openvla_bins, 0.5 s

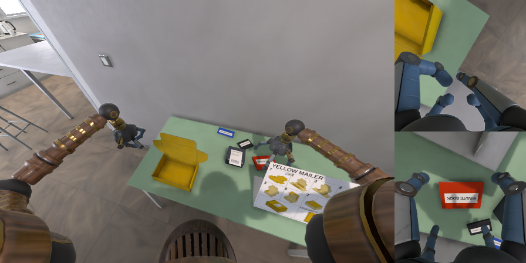R 488 167 872, 0 66 75, -76 -49 43, 188, tips 0 -104 179, 104 0 178, 0 103 178, -104 0 179. L -391 90 833, 8 65 76, -56 66 -50, 14, tips 0 -1 178, 34 0 132, 0 -34 132, -34 0 132. Base. Camera 863, 0 -66 -75

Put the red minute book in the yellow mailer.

131 136 135 128 128 128 244 128 128 128 128 128 128 128 128 128 128 128 128 128 128 128 128 128 128 18 128 128 128 128 128 128 128 128 128 128 128 128 128 128 128
